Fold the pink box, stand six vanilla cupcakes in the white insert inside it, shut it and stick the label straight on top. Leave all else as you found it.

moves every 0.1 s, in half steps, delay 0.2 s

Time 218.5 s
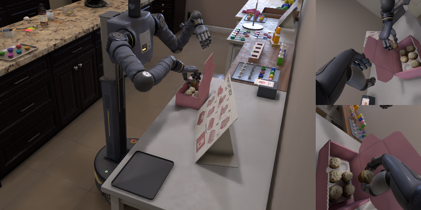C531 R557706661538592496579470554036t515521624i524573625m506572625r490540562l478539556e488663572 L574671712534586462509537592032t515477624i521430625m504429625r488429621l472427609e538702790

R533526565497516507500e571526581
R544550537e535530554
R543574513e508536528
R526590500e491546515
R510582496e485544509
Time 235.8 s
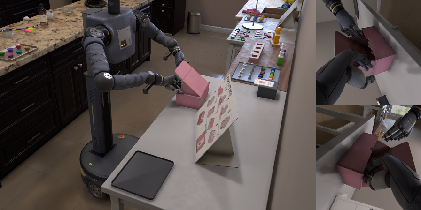C531 R539717651583547471532500595000t516541623i524553624m506554624r490543556l478542551e441671584 L557711712578558478528498596025t515473624i523433625m506434626r490460562l478460557e503689820

R502504499t503520491i497485493m499495498 L564470472495486521500t500505500i500496500m500496500r500500502
Rt504517493i500487494m500496499 L572466463495488521500t500503500m500497500
Rt505520491i500485493m500495498 L580464458495488521500r500499502l501501501e570522426
Rt505523490i499484492m500493497 L579464459494488519500e564520420
Rt504524488i498483491m499492496 L551476471
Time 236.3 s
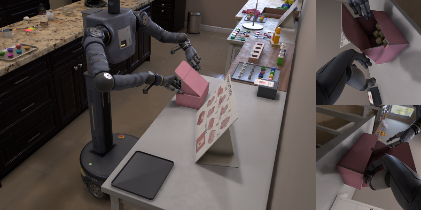C531 R539717651583547471533500595000t515541623i522553624m506554625r490543556l478542551e441671584 L571704708570570485516504599035t515478624i523428625m506428625r490461565l478460559e515691811

L517490490498498504500
L500498500
Rt505521491i502485493m500494498
Rt505516494i503488495m500497499
L500502493501498502500t500504500i500496500m500496500
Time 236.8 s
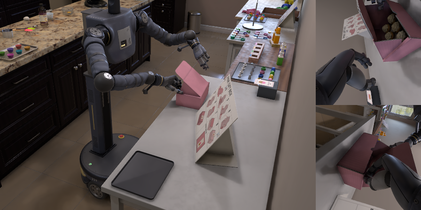C531 R539717651583547471533501595000t514541623i519553624m506554624r490543556l478542551e441672584 L580700703565575487511508599036t515478624i523428625m506428625r490460566l479461560e524693800

Rt504519492i499486493m500495497 L494502457499492513500t500505500i500495500m500495500
Rt504522490i498484492m500494497 L488502418497484524500t500504500i500497500m500497500
R500502500t505525488i497483491m499492496 L485500400499478530500t500505500i500495500m500496500
Rt504525488m499493497 L484502406500478532500
L484504418499478530500t500506500i500494500m500494500
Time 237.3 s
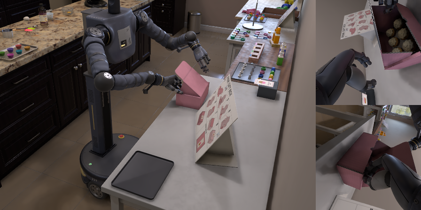C531 R539717651583547471533500595000t516541623i524553624m506554624r490543556l478542551e441672584 L578701690554584492500509600045t515483624i524423625m506423626r490460566l479461560e530698782

Rt504521491i498484492m500494497 L485508430498480528500t500503500i500497500m500497500
Rt504515494i500488494m500497498 L485514444498480528500t500505500i500495500m500495500
Rt503512496i499491496m500498499 L486520456500482527500i500497500m500497500
Rt500505499i496497499m500499500 L488522466499482526500t500505500i500495500m500495500
R500502503t499500500i498500500m500501500 L491522474499482526500i500497500m500497500
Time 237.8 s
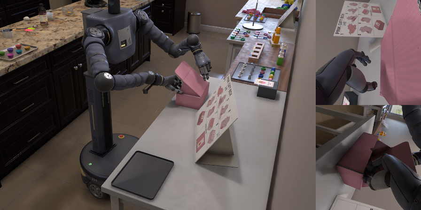C531 R539717651583547471533500595000t516541623i524553624m506554624r490543556l478542551e441672584 L573704672530595500479507597059t514490624i524416625m506416626r490460566l479461560e533700760

Rt499499500i499502500m500502500 L500514486499482526500t501505500i500496500m500496500
R498498504502498499500t500501499i499499500m500499500 L507508495499484526500i500497500m500497500
R476480505502496503500t500500499i499501500m500501500 L512506499499484526500t502505500i500496500m500496500
R455462502504498509500t500500499 L512506499499482526500t503505500m500497500
R453464472507506517500 L512506499499482526500t503506500i500496500m500496500
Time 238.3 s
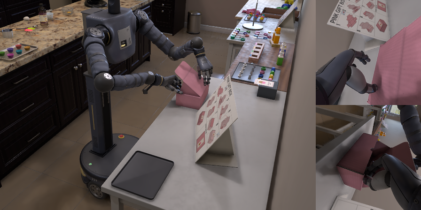C531 R538717651583547472532500595001t515538624i521555624m506555625r490543556l478542551e441672585 L572707668509600502464502593069t513495624i524411625m507411626r490460566l479461560e533701753

R464476442510516525500m499500499 L513506501499482526500t503507500m500497500
R474482433511522529500t500498501i501500500m500501500r500499502l500498502 L514504500499482526500t502507500i500497500m500496500
R480486441513524528500t500497501i503503501r500497510l500497509 L513504498499482526500i500498500
R488488467516526523500t501504499i502500500m500498499r500498509l501498508 L513506501497482524500
R496490491518526519500t501500501i502501501m500499501r500499507 L510508503497484524500
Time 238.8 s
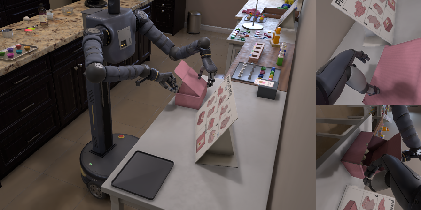C531 R528710641569565468542499591004t514537623i521556624m506557624r490542557l478540552e433657579 L574709668484599500450492586083t515504624i524406625m507406626r490460566l479461560e534699748

R501490502520528518500t501508498i500497499m500497499r500500501l500501501e520490503 L502518506499484523500t501500500
R502490503522528517500t500500501i500499500m500499501r500500501l500500501e520488503 L494530509501484522500t500496500i500503500m500503500
R502490503522528517500t500502501i500496501m500496501 L488538511500486520500t500494500
R501492502520528515500i500498501m500497501 L486538512499488516500t500497501i500501500m499500500
R501492502519530516500t500503500i500495500m500496500 L488534511499490513500t501488502i500504501m500504500r500500499l500500499
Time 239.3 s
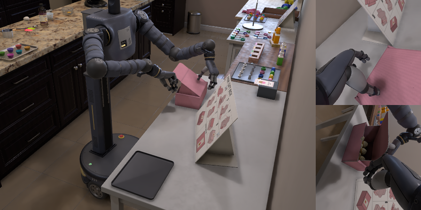C531 R526708638546583468566492575000t515540624i524555625m506555625r490540566l479539560e435651579 L574714670462592495440479577083t515505624i524407625m507407626r490460566l479461560e533700746

R501494504520528515500t501509497i499494498m500495498r500500499l500500499 L491532509500492510500t501479501i499509500m500509499r500500497l500500497
R500496514521528505500t502520492i498490496m499491495r500500497l500500497 L496522505t501469499i499514500m500514498l501500497
R500502527521530495500t502522490i497489495m499490494l501500497 Lt501469498i499512500m500512499r500500497
R500504542520530491500t501512495i498494497m500494497r500500497l501501497 L500504500499500498500t499509499i501491500m500492501r500500502l500500502
R503504549520530491500t501502500i499498500m501499500r500500497l501501497 Lt498518499i501487499r500500502l500500502
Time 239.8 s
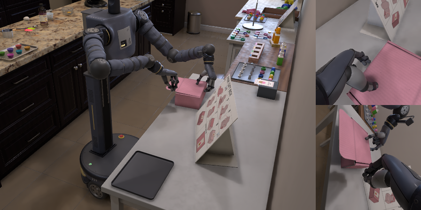C531 R526707641532591473582487555000t515544623i524551625m506550624r490540564l478539558e438652580 L572719671455589493438474574054t517487625i523419626m506418624r490460563l479461557e531702747

R505504555522530489500t500501500i500499500m501500500r500500497 Lt497523499i501487499
R503502559522530489500t500501499m499500500r500500497l500500498e545556532 Lt498514498i500496500r500500501l500500501
R501502560520532490500m499499500r500501498l500501499e553552536 Lt498508498i500501500
R501504560519530489500t500503499i500498499r500501500 Lt499503499i500502500
R501510560512530486500t500503499l500500501 Lt499500500
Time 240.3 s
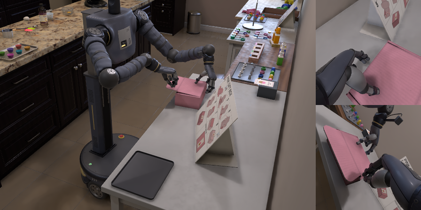C531 R526708657534592483593470522000t515543624i524552626m506551625r490541559l479540554e449669587 L572719671455589493437475574084t514506623i524407626m506408626r490460566l479461559e531703747

R503514559506532484500 Lt500497500
R503514559503534483500 Lt500495501
R501516560502534482500t500503499m500498499e559560590 Lt500494501
R501518560500534480500e554556597 Lt500494501
R502518558502530482500t500504499i499498499m501498499e544550594 Lt500493501
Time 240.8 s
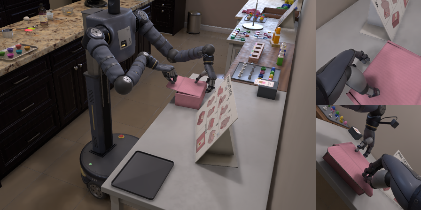C531 R527711671541589480590457495000t515543624i524551625m506551625r490541560l479540555e462684601 L572719671455589493437475574083t515505623i524408625m506408626r490460566l479461560e531703748

R499512537500520490500 Lt500493501
Lt500493500
Rt500503499 Lt500494500
Rm499499499
hold
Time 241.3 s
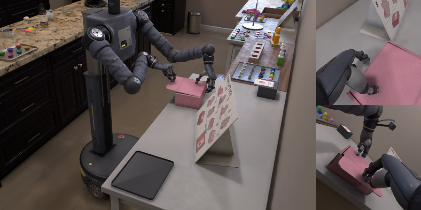C531 R527714680546584472583448479000t515543624i524552625m507551625r490541560l479540555e471694619 L572719672455589493437475574077t515499624i524408625m506408626r490460566l479461560e531703748

L500502500
R498504501500498500500 L498502497500506497500
R492512499500496500500 L494502492504514492500t499497501
R486520498500494500500 L491504491509522489500
R486526498500494500500 L491502491509524489500
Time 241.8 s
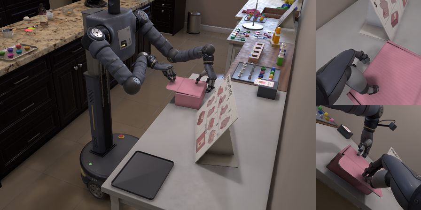C531 R527714680546584472583448480000t515544624i524552625m506551625r490541560l479540555e471694619 L572719671456590495439475576075t516498624i524408625m506408626r490460566l479461560e531703747

R488536501500494500500e467528494 L494502495506520491500
R492548503e461536501 L499500498504510495500t499499500
R494556502499500498500t501511495i498492497m500493496e470530502
R496556501498500494500t503521489i496486494m499488493l500500499e480520502
R497552500497500490500t504527486i495484493m499486492r499501498l500501498e483516504 Lt498500500
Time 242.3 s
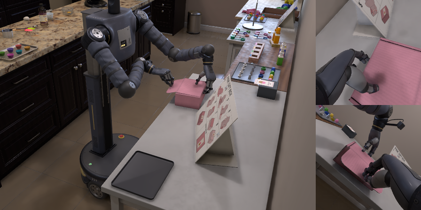C531 R524723680548584474583447483000t515545623i524552626m506552625r490541560l479540555e464698617 L570720670463593507450474582074t516497625i524408625m506408626r490460566l479461560e533700745

R502542499495500486500r500501497 L500502500t498501500
R506522498493500483500l500501498 L502500499503500505500
R510498497493500480500t505524488r500501498l500501498 L503496498509502513500t499501500
R518474494495500479500i500482492e488510501 L507492495516504518500t500501500
R523452491494500482500r499501499e493504497 L505492494521506519500t501501500
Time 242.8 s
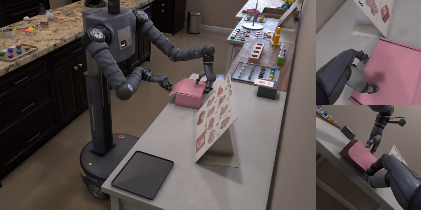C531 R524732681557577471577437486000t514548622i519553626m505548623r490542558l478541552e461703619 L571719670461592508450471582076t514497625i523406625m506408626r490460566l479461560e533699745

R530442486496502488500t503517492i500487495m499493496r500501498l500501498 L504492492524512520500i501507501e529442458
R537440486499502496500t500507496i497496498m500498499r500501498 L503492490524518517500i501509502e532430455
R549452482501500504500t502516491i496492496m500496498l500500499 L503494493521516512500i502510502e522440462
R561470479503500510500t503522487i495488494m501493495 L499496498512510506500i502511502
R552484480504500509500t503522488m500492495l501499501 Li502511501
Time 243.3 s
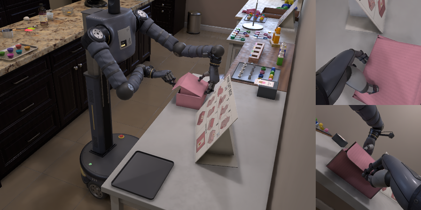C531 R531720679564570469570430488000t515549622i525549625m504545622r490544555l478543550e461702618 L573717669449581529463449578078t515498625i523402625m506408626r490460566l479461560e540686734

R527492490t503519490i495490495m500493496r500500501 Li501506501m500501500
Rt501514494i495493497m500496498r500499501 L497500502t500492501i500504501m500504500r500500499l500499499
Rt499509497i496494498m499499500r500499502l501499502 Li499502501r500500497l501499498
Ri496492497m499498499r500499502 Ll501500497
Rt499508497m499499500r500499502l500499502 Lr500500497l500500497
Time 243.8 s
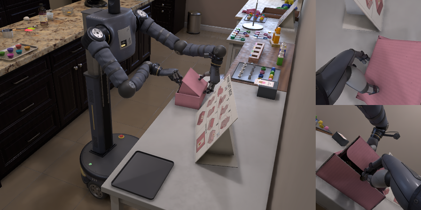C531 R539717676561574471574434487000t517550622i525552626m507545622r490543556l478542551e464698616 L573716669448579533466445577075t515499625i523406626m506411626r490460565l479461559e542681731

Rr500499502l500500502 Lr500499498
Rt500509496m500498499 Ll500499499
Rt501510495
Rt501511495i497491496m500497498
Rt500507496i497493497m499499499r500501498l500500498
Rt499500499i499496499m499502501l500501498
Rt498495500i499499500m500504502r500501497l500501498
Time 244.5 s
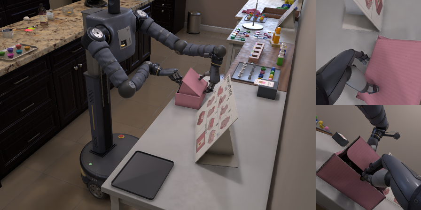C531 R539717676561574471574434487000t517550622i525551625m506545622r490542559l478541554e464698616 L573716669448578534467445577075t515498625i523406626m506412626r490459562l479460556e542681731

R502500499500502500500m500504503r499500500l501500500 L498506501496498498500
R504502499t498496500i500500501r500499502l501499502 L498508501492494496500
R503504500500502500500r500499503 L498510504485490493500e500528542
R500502500m499505503l500499502 L493514505479488488500e497540561
R492498503t497497501i501502501m499506504 L489520508477488485500t501491501e488552570
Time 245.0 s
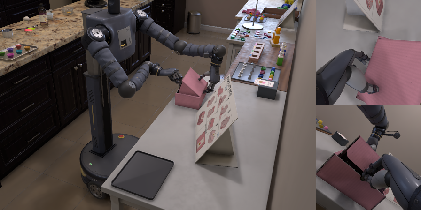C531 R539718676560574470574434486000t516547621i525550626m505544622r490542558l479541553e464698617 L573715669448580530464448578075t514499625i523408626m506412626r490459562l479460556e542683735

R473486510t497497500m499507504r500500501 L485524510477490482500t500488501i500501500m500501500r500500499l500500499
R465480513e500504503 L486528508479494481500t500484501i500502500m500502500
R479480508m499507504e501498502 L489528505485496486500t498480502i500502500
R506502498500500500500t497497500i502506502 L502502499501500502500t498477502i500502500m500502500
Ri503507502m499508504 Lt498477502i500502500r500499499
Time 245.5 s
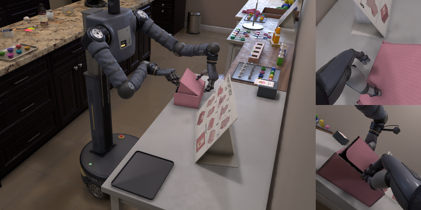C531 R533717677560574470574435486000t515546621i524546624m504544622r490542560l478540554e463699617 L572715669458590512453467582082t518508623i523410626m506413626r490459561l478460555e540690746

Lt499482500i500503500m500502499
Rt497496500i502504501m499507504 Lt500487499i500505499m500502499l500500499
Lt500487499i500505499m500502499r499500499
Rm499506503 Lt499509499i501494499m500493500r499500504l500500503
Rm499505502 Lt499514499i501491500m500492501
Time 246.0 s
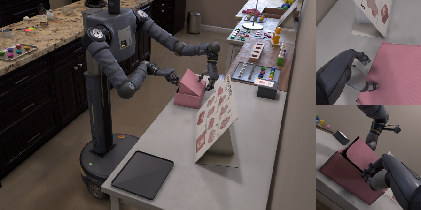C531 R534718677559575470575435486000t515546620i525549625m504546623r490542560l478540554e463699617 L573715669455588515454463581060t516489625i523414626m506416625r490458560l478460554e541689744

Lt499517499l500500503
Rm499504502 Lt500514499r500500502l500500502
Lt500510499m500499500
Rt498498501i500502501
R496494498499500498500t499503500i499499500m499500500l501500501 L497508502498500497500t501503500r500501501
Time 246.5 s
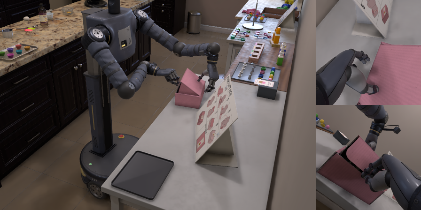C531 R534718677559575470575435486000t514544620i526550625m503549625r490542560l478540554e463699617 L573715669456589514454464581079t514502624i524408626m506408626r490458564l478460558e541689744

R491490494499500496500t500516494i497492497m499494496 L495514503493498493500t501500500l501501501
R489486491499502496500t502527486i495487494m500487492r500500499l500500499 L492520506491498491500t501497501
R486484490499502496500t502521488i497492495m501492495r500501497l500501498 L489526505490498490500t499493501r500501501
R489482491498500494500t499510494i498498499m499496498 L489532505490498490500t498491501
R489486491499500496500t496501499i499502501m497499500r500501497l500501498 L491530504487498489500t498489501
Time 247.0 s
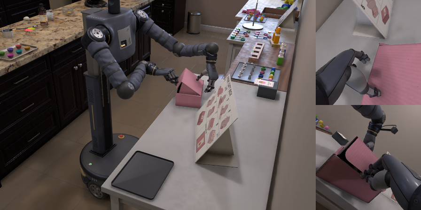C531 R532717676560574469574434486000t514549619i525545624m504548624r490542560l479540555e462699616 L572716669459590511452468582086t517509623i524408626m506408625r490459565l478461559e540691746

R484488477498500494500t497487505i501507503m500505503l500501498 L495516503486498488500t498489501
R477486460498500494500i502505502e477486460 L497510502488500486500t498489501
R479484443503496505500t497487505i501505502m500505502r499500501l500499501e469470443 L503500500t498489501
R490480434509492520500t497485504i502507502m500508502r500497503l501498503e462454429 L511486502495500496500i500502500m500502500
R499478430514490530500t496481505i501509501m500511502r500497506l501497506e457442425 L517458510t499492501i500501500
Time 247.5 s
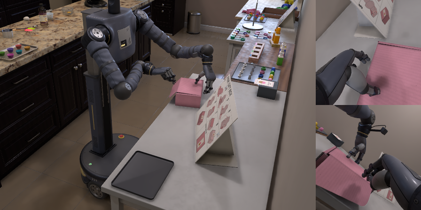C531 R527712669564570469570430487000t514552617i525549625m503548624r490543556l478542551e457696607 L571720670468595503449480584081t516504624i524408626m506408625r490460566l479461560e536697753

R499474430514490530500t496481504i501508501m500510502r500499507l501499506e452434426 L515432521495498496500t500486500i499507500m500508499r500499498l500500498
R496472429514490530500t499490502i501509501m501506500r500500506e447426429 L515444531494494487500t501477499i499513500m500513499r500500497l501500497
R497472426514490530500t501495502i500505499m501504500l500500503 L514472537489488478500t500501500i500501500m500502500r501500500l500500501
R499474422513488532500t502499501i499504498m501502499 L517492537484484474500t500506500i501500500m500499501r500500502l500500502
R504476419513488532500t502501501i499504498m501501499 L519496538483482473500t500508500i501500500m500500501r500500502
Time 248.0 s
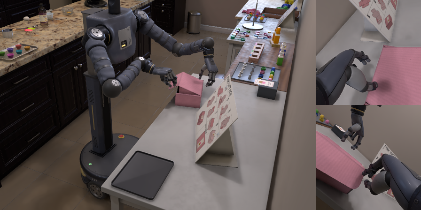C531 R526707653548586481585449487010t511532622i525555627m503559627r490540564l479539558e447682591 L574709674472596499447485583054t515485625i523415626m506416625r490460564l479461558e539694756

R507474417514490530500t502502501m501500500 L519496538484482470500
R507474417514490527500i500502500m501500500 L519494538484482470500t500498500i500501500m500503500
R503482446510494517500 L521496537484482470500t500497500i500500499
R500492480t501501500 L522498538484482470500t500488499i499505500m500506499r500500498l501500498
L523500540484482470500t500496500i500505500m500505500r500500499l501500500
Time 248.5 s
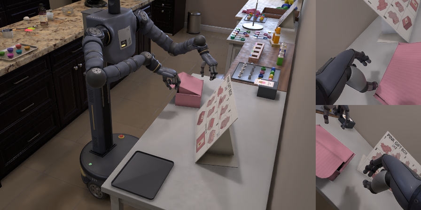C531 R526700630523597497597477492014t513532624i525561625m505561626r490540566l479539560e430661579 L581707684502598481433516572056t515488625i524417626m506418626r490460566l478461560e530702775

R501502502501500502500t501501501i499500500m501499500 L526500540484482470500t500496500i500505500m500505500r500500501
Rt501501501 L526500540484482470500t500501500i500502500m500501500r500500501l500500501
L527500537484482470500t500491499i500504500m500504499r500500499l500500499
L527500537484482470500t500499500i500503500m500503500r500499500l500499500
L529500538484482470500t500497500m500503500r500499500l501500500
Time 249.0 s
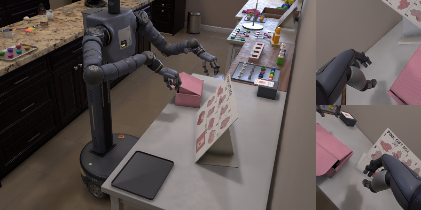C531 R526700629521598499597479492012t514533625i524561625m506560626r490540566l479539560e430660579 L589707694533589469431545556043t515482624i524422625m506424625r490460566l479461560e517708786

L532502541484480470500t501487497i499508498m500508498r500500499l500500499
L533504540484480470500t500496500i500505500m500505500r500501500l500501500
L533504540484482470500t499498501m500504501
L535502542484482470500i501502501m500501501r500500501l500500501
L536504543485482472500t500496499i500503499m500502499
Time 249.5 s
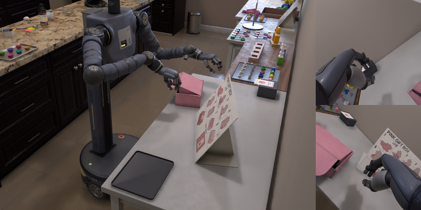C531 R526700629521598499597479492012t515533625i524561625m506560626r490540566l479539560e430661579 L597706704559573465438568538024t516470623i523430624m506432624r490460565l479461559e504716786

L536504541486484473500t500501500i500502500m500501500
L523504525490490483500t500501500i500501500
L509502509m500499501
hold
hold
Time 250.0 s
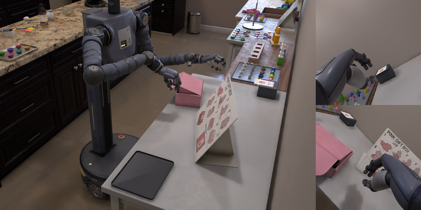C531 R526700629521598499597479492012t515533625i524561625m506560626r490540566l479539560e430661579 L607706714578552466452585520025t515473624i524432625m506433625r490460566l478461560e492724775

hold
hold
hold
L499498498
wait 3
R513504501506502501500t500495500i500504500m500505500 L465502503498498514500t500503500i500497500m500497500
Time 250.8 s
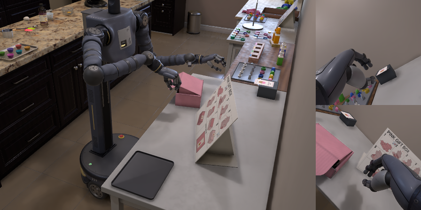C531 R526700629521598499597479492012t515533625i524561625m506560626r490540566l479539560e430661579 L607706714578552466452585520026t515473624i524433625m506433626r490460566l478461560e492724775

R526508501513506501500t500496500i500503500m500504500e517502503 L431504503495498528500
R528512502516506498500t500493500i500506500m500507500 L415506502494498533500t500503500
R527514503516506498500t500497500i500503500m500503500 L420506501496498535500t500504500i500497500m500497500
R527516503516506501500t500495500i500506500m500505500 L426508499494496536500i500497500m500497500
R528518505516506501500t500497500i500503500m500502500 L430510498494496536500
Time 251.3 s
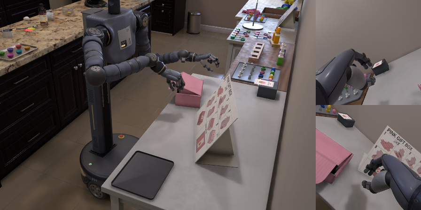C531 R531702630521597508597480486024t515527625i524566625m506567626r490540566l479539560e433662580 L590707714566567465434573516033t515477624i524429625m506429626r490460566l478461560e483725779

R526520506517508500500t501494500i500505500m500505500 L434512498494498536500
R523522508517508500500t501497500i500502500m500503500 L438512495494498536500t500504500i500497500m500497500
R521524509516506501500t500495500i500505500m500505500 L442514495494498536500i500497500
R521526509514506500500t500497500i500503500m500503500 L447516494494498536500
R519528509516506498500t500495500i500505500m500505500 L453518492494498536500
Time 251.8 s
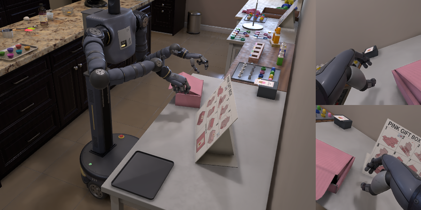C531 R538708632521595521596484477035t515522625i524572625m506572626r490540566l479539560e437667582 L572711713542583462413548510042t515482624i524425625m506425626r490460566l478461560e477726776

R518528512517506500500t500497500i500502500m500503500 L457518491494498536500t500502500i500497500m500497500e511500495
R517528510516506501500t500496500i500504500m500504500 L461518491496498535500e518498497
R515530511514506500500 L469522490494498533500i500498500e515500490
R510536515512506499500i500502500 L480530485496498525500e509500499
R507546517507504500500 L486540480497498517500e504496517
